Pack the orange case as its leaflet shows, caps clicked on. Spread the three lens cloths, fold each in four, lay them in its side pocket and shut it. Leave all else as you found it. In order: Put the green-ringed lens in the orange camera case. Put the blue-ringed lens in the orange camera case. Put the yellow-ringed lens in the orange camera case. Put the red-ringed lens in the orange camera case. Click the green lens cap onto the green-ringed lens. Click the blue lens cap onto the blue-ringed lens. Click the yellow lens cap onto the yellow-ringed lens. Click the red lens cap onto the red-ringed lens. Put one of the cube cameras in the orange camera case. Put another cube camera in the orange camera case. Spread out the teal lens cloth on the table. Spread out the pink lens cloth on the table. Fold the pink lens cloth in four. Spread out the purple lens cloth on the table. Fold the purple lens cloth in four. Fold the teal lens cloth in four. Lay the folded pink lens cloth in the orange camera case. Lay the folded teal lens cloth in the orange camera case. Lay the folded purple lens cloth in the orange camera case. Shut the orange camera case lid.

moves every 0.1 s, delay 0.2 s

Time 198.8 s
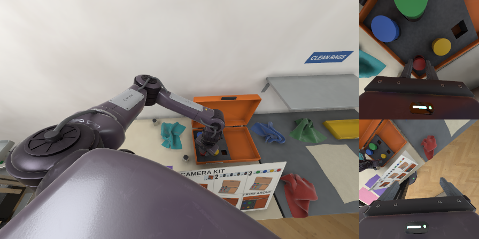C555 R614550255500600500585500448110e584485186 L533668312501600500575500434033e468571334 E532554

L497502499
hold
L498503500
hold
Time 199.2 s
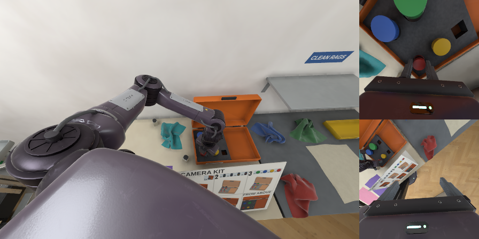C555 R614550255500600500585500448110e584485186 L533668312501600500575500434033e468571334 E532554

hold
L497502499
L497502498
L497503498
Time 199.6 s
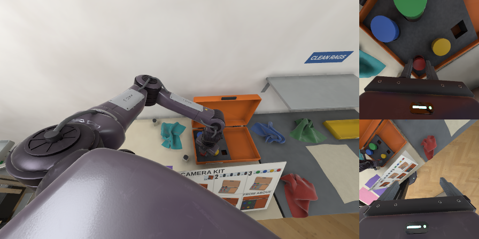C555 R614550255500600500585500448110e584485186 L533668312501600500575500434033e468571334 E532554

L496503498
L496502499
hold
L497503500
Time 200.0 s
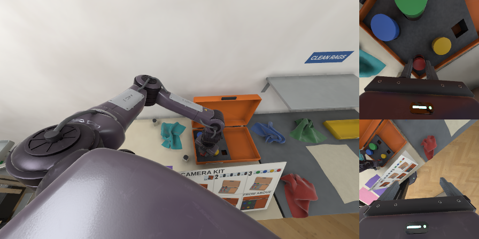C555 R614550255500600500585500448110e584485186 L533668312501600500575500434033e467571334 E532554

L497503501
L496503501
L497503502
L497502503
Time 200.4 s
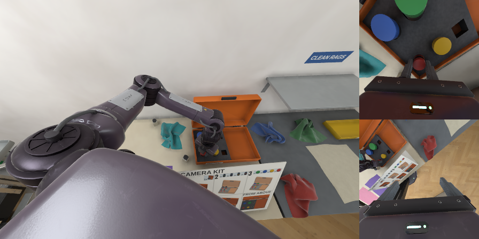C555 R614550255500600500585500448110e584485186 L532668312501600500575499434033e467571334 E532554

L497503503
L498503503
L498503502
L498503501
